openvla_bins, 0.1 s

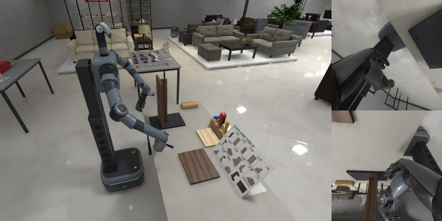R -22 198 1358, 24 -60 76, -38 66 64, 45, tips 17 16 123, 26 78 124, 6 77 124, -15 78 121. L -241 -15 1683, 1 80 -61, 59 -49 -64, 45, tips 17 -16 123, 26 -78 124, 6 -78 125, -15 -77 121. Base. Camera 1799, -1 -83 -56

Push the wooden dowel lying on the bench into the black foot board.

128 128 128 128 128 128 121 128 128 128 128 128 128 128 128 128 128 128 128 128 128 128 128 128 128 121 128 128 128 128 128 128 128 128 128 128 128 128 110 128 128
